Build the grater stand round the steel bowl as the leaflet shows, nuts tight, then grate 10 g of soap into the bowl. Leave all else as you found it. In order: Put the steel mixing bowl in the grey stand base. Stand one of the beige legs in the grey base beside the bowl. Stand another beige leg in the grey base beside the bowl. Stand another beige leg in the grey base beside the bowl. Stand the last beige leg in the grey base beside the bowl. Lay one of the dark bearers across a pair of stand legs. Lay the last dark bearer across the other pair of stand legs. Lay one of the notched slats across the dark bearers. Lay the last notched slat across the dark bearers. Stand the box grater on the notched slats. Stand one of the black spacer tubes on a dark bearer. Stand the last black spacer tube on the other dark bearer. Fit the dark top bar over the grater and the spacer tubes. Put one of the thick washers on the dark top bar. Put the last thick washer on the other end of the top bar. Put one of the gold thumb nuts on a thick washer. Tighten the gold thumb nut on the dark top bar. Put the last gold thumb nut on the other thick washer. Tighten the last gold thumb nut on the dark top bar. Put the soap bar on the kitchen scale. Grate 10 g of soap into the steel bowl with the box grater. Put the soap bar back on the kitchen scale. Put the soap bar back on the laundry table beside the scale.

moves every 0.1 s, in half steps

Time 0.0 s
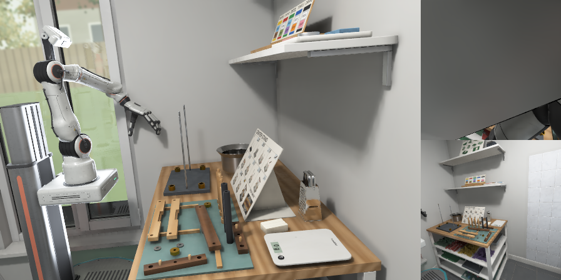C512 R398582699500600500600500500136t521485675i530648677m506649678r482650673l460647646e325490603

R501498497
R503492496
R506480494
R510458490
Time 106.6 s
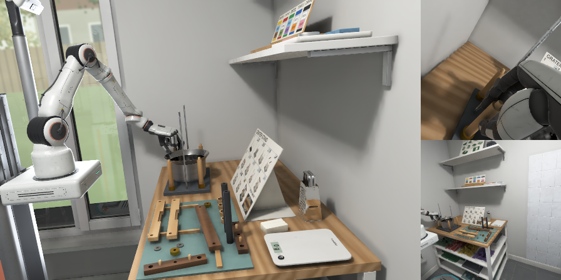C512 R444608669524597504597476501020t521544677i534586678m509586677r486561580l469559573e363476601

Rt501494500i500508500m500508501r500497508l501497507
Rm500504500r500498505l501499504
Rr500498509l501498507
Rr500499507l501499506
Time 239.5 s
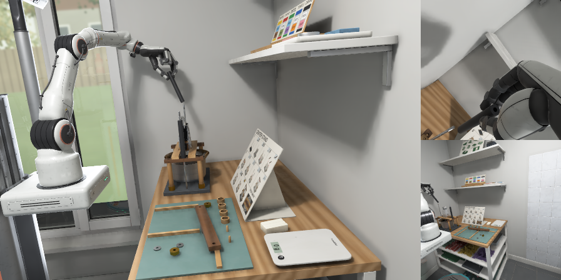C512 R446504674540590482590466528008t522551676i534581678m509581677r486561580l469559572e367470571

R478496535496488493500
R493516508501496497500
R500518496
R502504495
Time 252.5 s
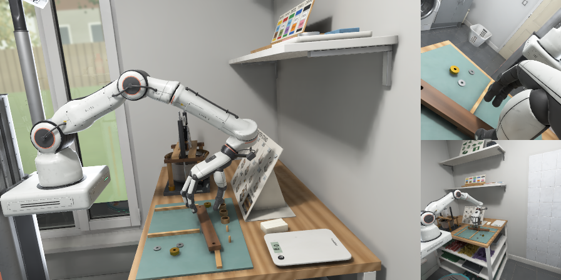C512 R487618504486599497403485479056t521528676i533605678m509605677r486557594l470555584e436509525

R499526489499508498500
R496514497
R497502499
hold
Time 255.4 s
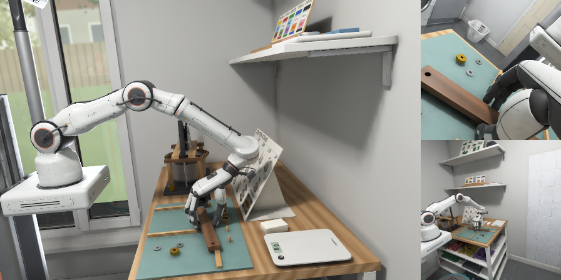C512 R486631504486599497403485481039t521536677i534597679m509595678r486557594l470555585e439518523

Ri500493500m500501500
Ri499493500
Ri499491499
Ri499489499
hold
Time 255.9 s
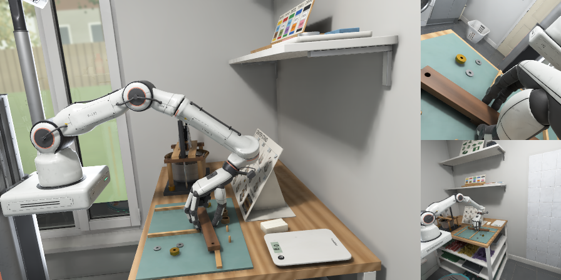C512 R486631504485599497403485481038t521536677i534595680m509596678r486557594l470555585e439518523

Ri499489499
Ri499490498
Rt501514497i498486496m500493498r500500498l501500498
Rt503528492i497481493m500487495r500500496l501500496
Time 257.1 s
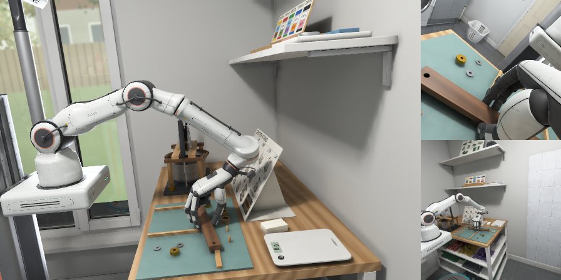C512 R486631504486599497403485481032t520539676i534592679m508593677r486558583l470558575e439518523

R500474500
R499456503501498497500
R498444508500492500500i497477493r500502499l500501499
R497444520500480500500
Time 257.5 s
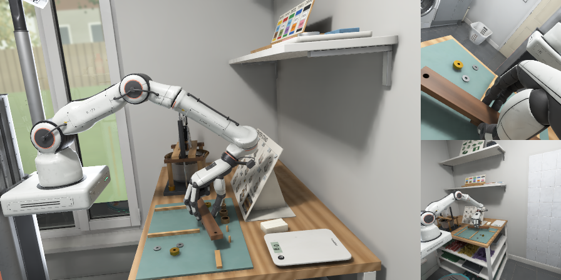C512 R487622505487599497404486476032t520539676i534591679m508592677r486559580l469559573e437512524

R498448533501470502500
R498450542501464502500r499502499
R499448547501464502500
R498448549501464502500
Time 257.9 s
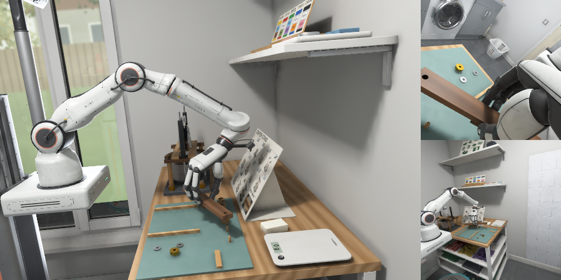C512 R487612513487599495412486455032t520539676i534591679m509593677r485561579l469559572e432502532

R498450549501462502500
R497450552501462502500
R496448555501464502500
R494450554503464501500
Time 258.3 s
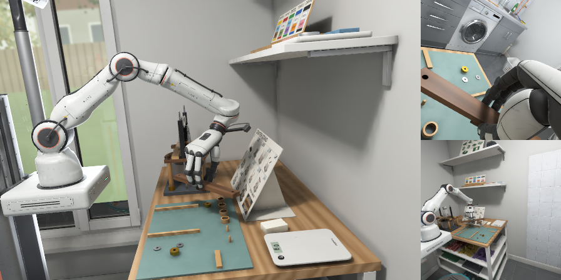C512 R487600526488599492431486429032t520539676i534591679m509593677r485561579l469559572e425493540

R495450556503464501500
R496448555500464500500
R495448558500464500500
R494450554503464501500
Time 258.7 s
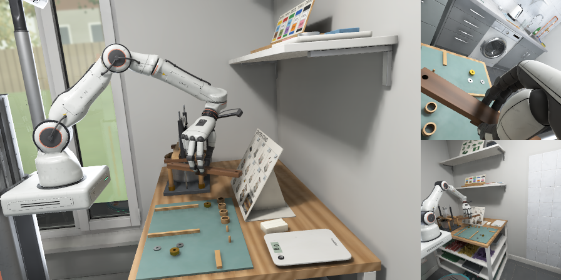C512 R487589538491599490453487412032t520539676i534591679m509593677r485561579l469559572e416485547

R494450554503464501500
R494450554503464501500
R494448558502464499500t506536488
R492450555502464499500
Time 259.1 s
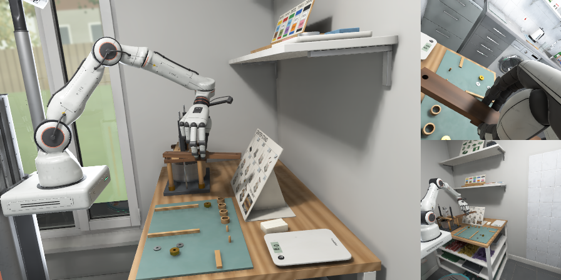C512 R486578551493599489480488403032t520539676i534591679m509592677r485561579l469559572e407478551

R490450556502464499500
R492450555502464499500
R492450555503464501500
R491450553503464501500
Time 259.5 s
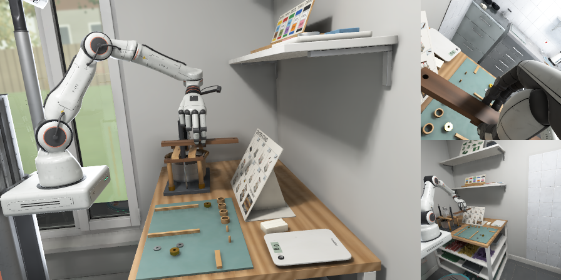C512 R485568564496599489508490401032t520539676i534591679m509592677r485561579l469559572e397473553

R489450554502464499500
R489450554503464498500
R489450554503464498500
R489450554502464499500
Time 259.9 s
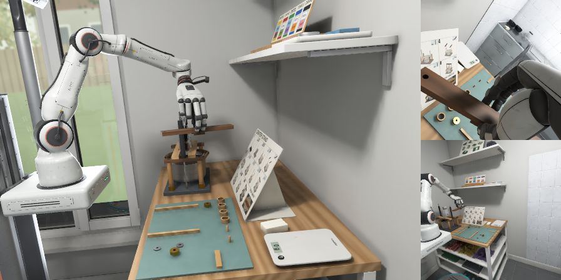C512 R483558576499599490534490407032t520539676i534591679m509592677r485561579l469559572e389468553

R487450555502462499500
R486452556502462499500
R485452554503464498500
R485454554503464498500
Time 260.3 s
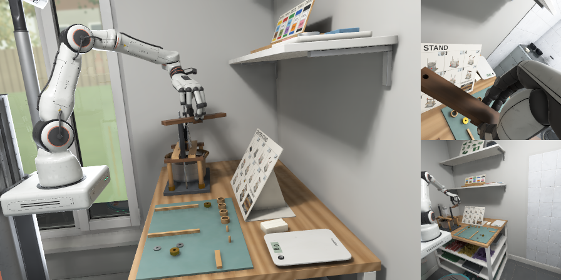C512 R481548589503599490559491420032t520539676i534591679m509592677r485561579l469559572e381465551

R485454554501464497500
R483456555501464497500
R479458557503462498500
R478462558503462498500
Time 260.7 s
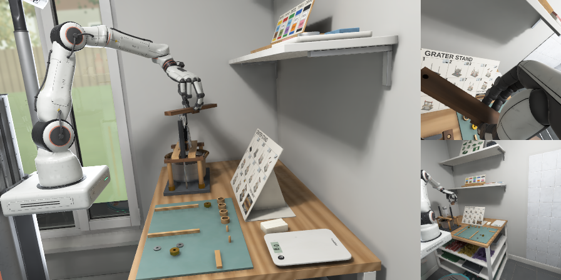C512 R478539602507599492579490440032t520539676i534591679m509592677r485561579l469559572e375463549

R476464559501462497500
R472470561501464497500
R469474563503464498500
R464480563504464500500
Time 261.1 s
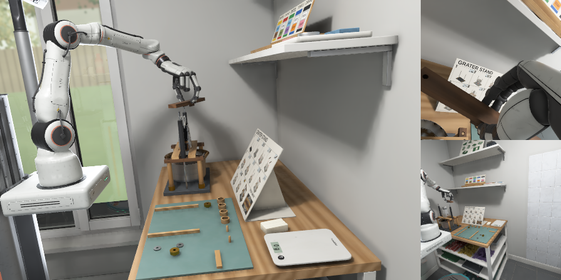C512 R472533617510599494593489464032t520539676i534591679m509592677r485561579l469559572e370461547

R464484563503464501500
R463488562502464499500
R464492559503464498500
R467494551504466500500t507537487
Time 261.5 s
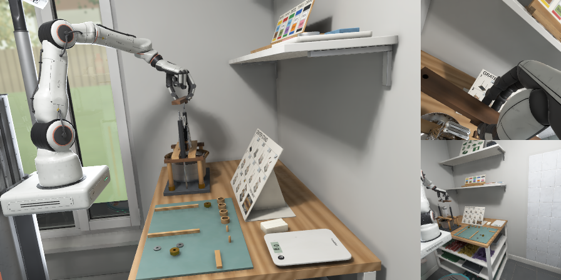C512 R465531631512599497599488491032t520539676i534591679m509592677r485561579l469559572e367461545

R475498537502472499500
R486512519502484499500
R494522506
R501518497
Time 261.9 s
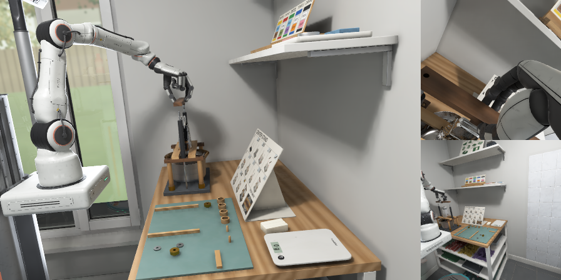C512 R462534636512599498599488501032t521539677i534591679m509592677r485561579l469559572e366460544

hold
R500498496
hold
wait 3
R500498496
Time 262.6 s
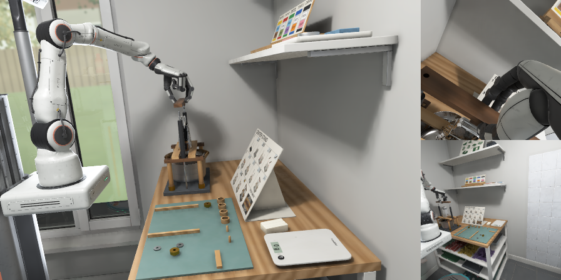C512 R462534635512599499599488501032t521539677i534591679m509592677r485561579l469559572e366460544

hold
hold
hold
R498504497
R501512497501500502500
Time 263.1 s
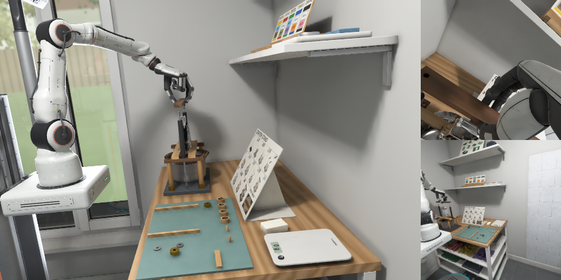C512 R462535635512599499599488500032t521539677i534591679m509592677r485561579l469559572e366460544

R501518497
R501520497
R499516498t505537487i496478493
R501510497
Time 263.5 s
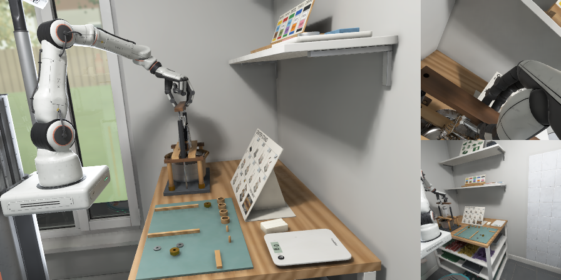C512 R463539635511599499599489500032t521539677i534591679m509592677r485561579l469559572e366460545

R503504496
R503500496
R503498496
R501498497
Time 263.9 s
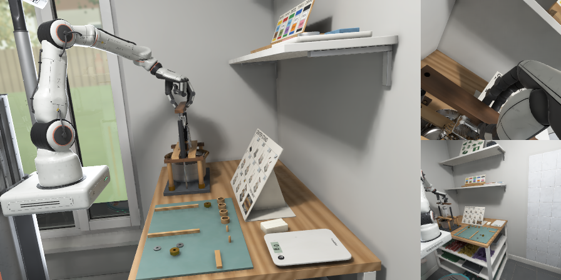C512 R463540635511599499599489500032t521539676i534591679m508592677r485561579l469559572e367460545

R496498497498500501500
R492500498
R490500499
R493498499
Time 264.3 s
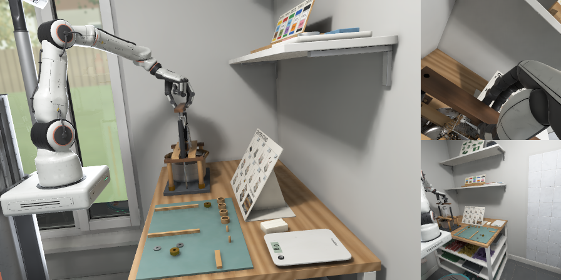C512 R462540635511599499599489501032t521539676i534592679m508592677r485561579l469559572e366460545

R497496499
R499498498
R501502497
R501504497
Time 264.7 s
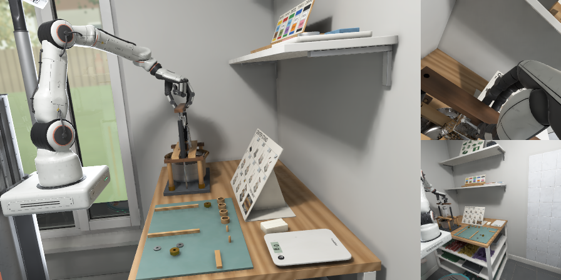C512 R462541635511599499599489501032t521539676i534591679m508592677r485561579l469559572e367460545

R501506497
R501506497
hold
hold
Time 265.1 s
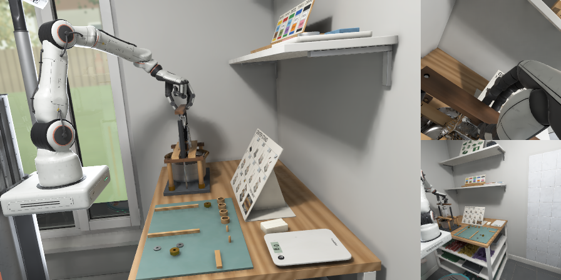C512 R463542635511599499599489501032t521539676i534591679m508592677r485561579l469559572e367461546

hold
hold
R498508497t504536487i497478493
R498518497502500499500
R499526498
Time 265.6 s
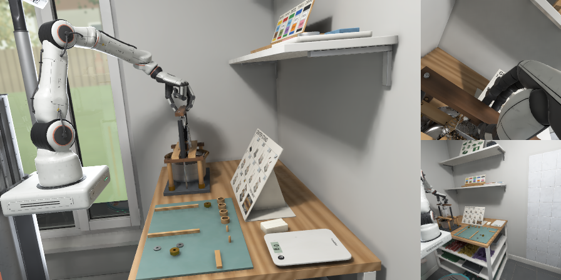C512 R463545635511599499599489501032t521539676i534591679m508592677r485561579l469559572e367461546

R499526498
R499522498
R499516498
R498508497
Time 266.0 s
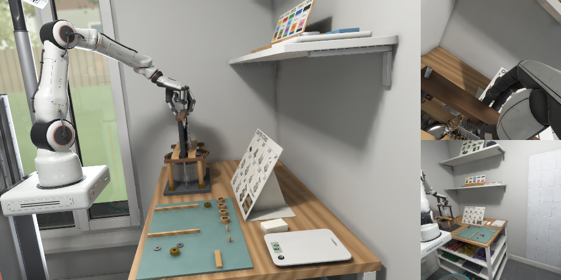C512 R463549635511599499599489501032t521539676i534591679m508592677r485561579l469559572e368461547

R498504497
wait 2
Rt502519495i499489497m500493498
Rt501500500i500499500m500499500
Rt500499500i500501500m500501500
Rt500499500i500502500m500502500
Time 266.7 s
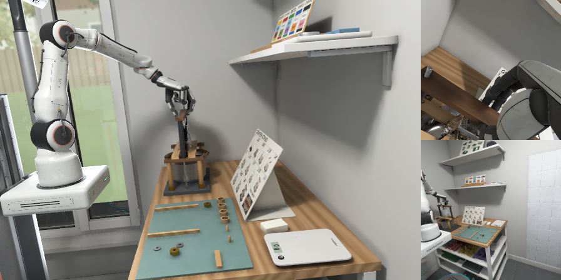C512 R463549635511599499599489501035t521536677i534592679m509593677r485561579l469559572e368461547

Rt500499500i500502500m500502500
Rt500498500i499502500m500503500
Rt500493500i499510499m500508500r500498505l501498504
Ri500510499m500509500l500498504
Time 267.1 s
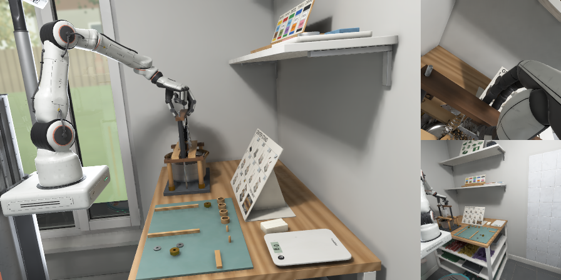C512 R463550635511599499599489501043t521533677i533597679m509598677r485560581l469559573e368461547

Rt501496500i500507499m500505500r500497509l501497508
Ri500501499r500499506l501499505
Rr500500505l501500504
R499496498m500500501r500500503l501500502
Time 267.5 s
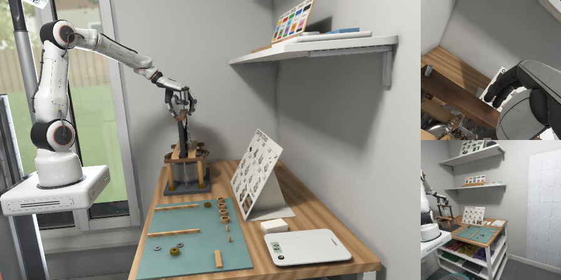C512 R463550635511599499599489501053t521529676i533603678m509603677r486558590l469556581e368461547

Rr500500503l500500502
Rl500500502
R499494498r500499502l501500502
R498486497
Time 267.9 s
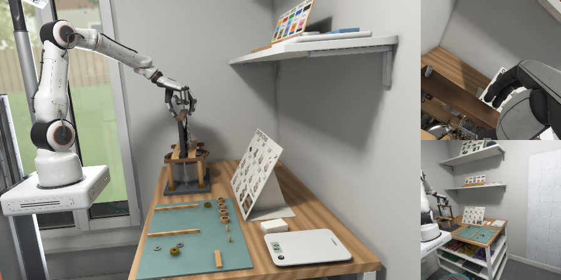C512 R463550635511599499599489501053t521529677i533603678m509603678r486558593l469556584e368461547

R498472497l501499501
R498458497
R499458498
R499466498
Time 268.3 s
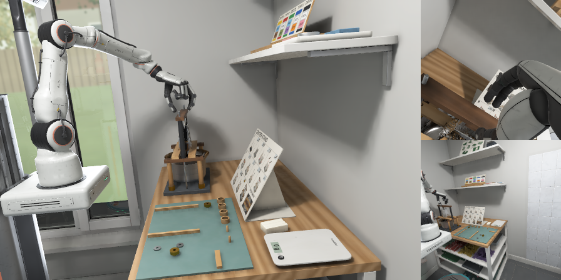C512 R463542635511599499599489501053t521529677i533603678m509603678r486557594l470555585e367460545

R499482498
hold
hold
hold
Rt500499500i500502501m500499499
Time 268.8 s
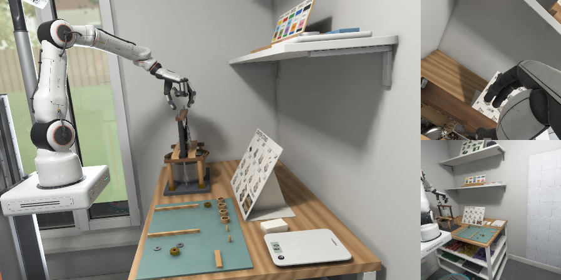C512 R463540635511599499599489501053t521529677i533603678m509603678r486557594l470555585e366460545

Rt500490502i498513503m499486492
Rt499474503i494524503m498465467
Rt501467500i491535498m499465447
Rt500468496i492530496m504478445
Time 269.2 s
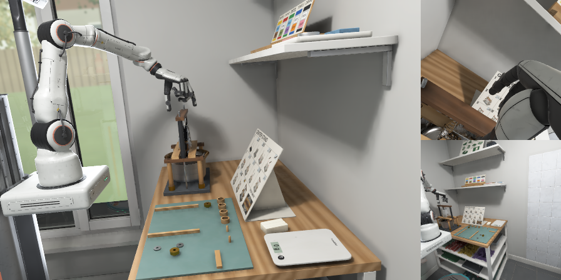C512 R463540635511599499599489501081t521499678i526637679m508565630r486557594l470555585e366460545

Ri494518496m502496468
Rm500499486
Rm500499494
hold
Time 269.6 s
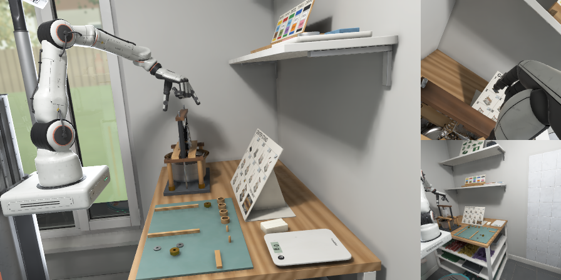C512 R463540635511599499599489501099t521484675i521649676m509562606r486557594l470555585e366460545

Rm500500498
R499496489500502500500t500508501i500495501
R501496477501506502500t500504501
R500496454504514503500t500508501i500492501
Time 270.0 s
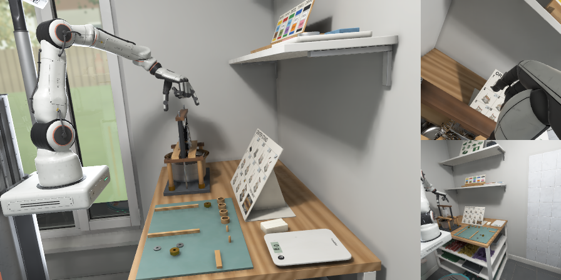C512 R463540632510599499599490497092t521490676i522643677m509562605r486557594l470555585e366460544

R498494428504524503500t500505501i500493502
R498494407504532503500t500515502i500485503m500500497r500501497l500501498
R498496398504536503500t500503500i500495500m500500501r500500501l501500500
R496502399504536503500t500501499i500501499m500500501r500500501l500500501
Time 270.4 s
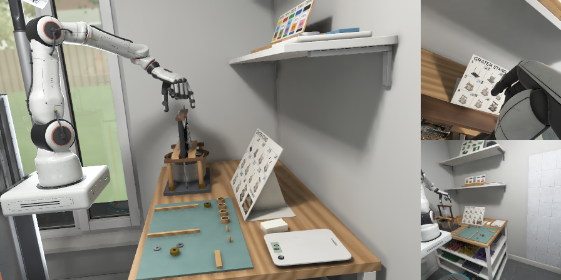C512 R462539613509600502596492474076t521500678i522632679m509562605r486557593l470555584e361459536

R494510400502536503500t500499499i500503499
R494518400500536504500t500502499i500498499
R494526403500536504500t500504500
R495534404500538504500t500504500i500497500l501500500
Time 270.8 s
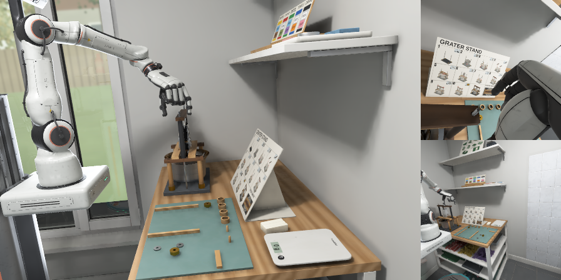C512 R460544592507600502586496449074t521502677i522631678m509562605r486557594l469555585e357458529

R494542407498538505500t500505500i500494500
R496546411498536505500t500504500
R498552410498536505500t500504500i500495500
R497554412497536504500t500505500i500495500
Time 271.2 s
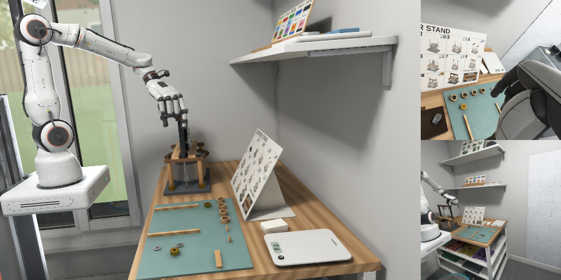C512 R459555573503600502569499427065t521507677i522624678m509562605r486557594l470556585e355458528

R497554412496538505500i500495500
R495556413496538505500t500504500i500495500
R496556415497536504500t500504500i500495500
R496558415497536504500t500504500i500495500
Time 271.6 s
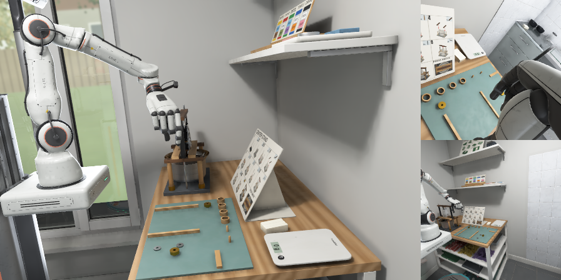C512 R458567554501600501547501411056t521512677i522617678m509562605r486557594l470556585e358458530

R494556416497538504500t500504500i500495500
R494558416497538502500t500506500i500495498
R494556416497536502500i500495495
R493558417497536502500t500506497i499495491
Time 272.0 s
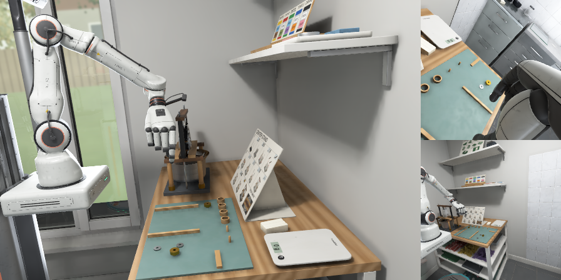C512 R456579536499600501520501402046t521519677i522610674m509562605r486557594l470556585e365459532

R493558417497536502500t500504496
R493558417497536502500t500504493i500496491
R490558416497536502500t500503493i501497493
R490558416497536502500t501507486i502496491
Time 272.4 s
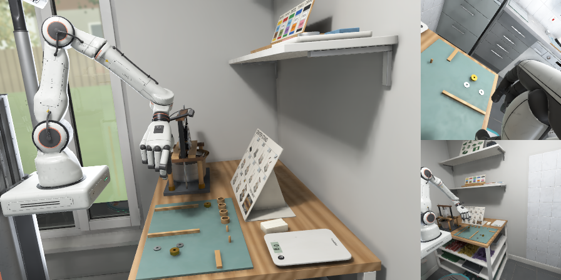C512 R454592518497600500493500400037t522525668i522604662m509562605r486557594l470556585e375460533

R488558417498538501500i501497493
R488558417497538499500t501504491i501495496
R486558418497536499500t501504495
R487558420497536499500i501496500
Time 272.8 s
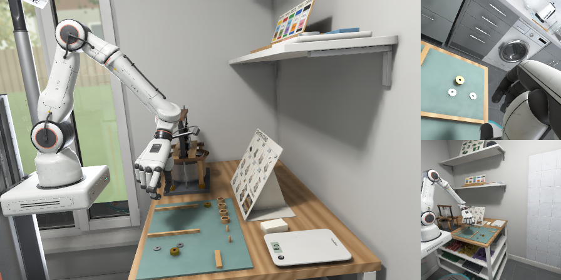C512 R451605501497600501466500406027t523532656i523599657m509562605r486557594l470556585e388464531

R487560423497536499500t500503498i500497499
R486560425496536497500t500503499
R485560428496536497500
R486560434498536497500t500502500i500498500
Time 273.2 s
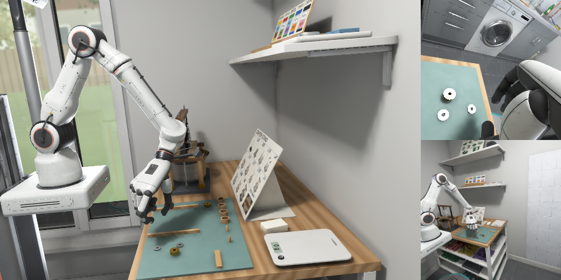C512 R448619485498600501441500419023t523536654i524597656m509562605r486557594l470556585e401471523

R488556442498532497500t501505499i501495499m500500497r500500497l500500498
R491548459498524497500t500501500i500499500m501500500r500500499l500500499
R494538481m500500501r500500501l500500501
R498522497497504499500t500499501
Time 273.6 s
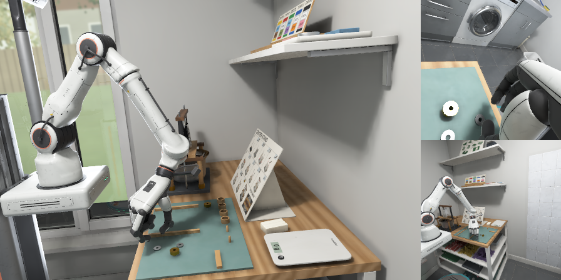C512 R447629478500600501430500429020t523537654i524595656m509562605r486557594l469555585e410478517

R498508501
Rl501500500
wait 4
R498500501
R499500503
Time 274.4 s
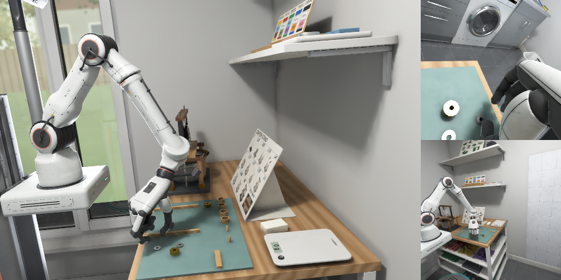C512 R447629478500600500430500429020t524537655i524595656m509562605r486557594l470556585e411479517

hold
R498498501
hold
R497500499
R497510499t500503499i500498499m500500499r500500498l500500499
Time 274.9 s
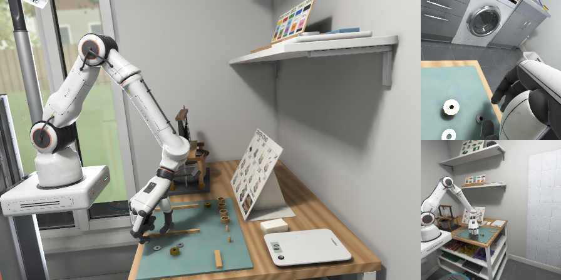C512 R447630478500600500430500429020t524537655i524595656m509562605r486557594l470555585e411479517

R498520501t500502500i500499500m500500501r500500499l500500499
R498530501t500502500i500498500m500500499
R498536501t500503499i500497499m500500496r500500496l501501497
R498534501l501501496
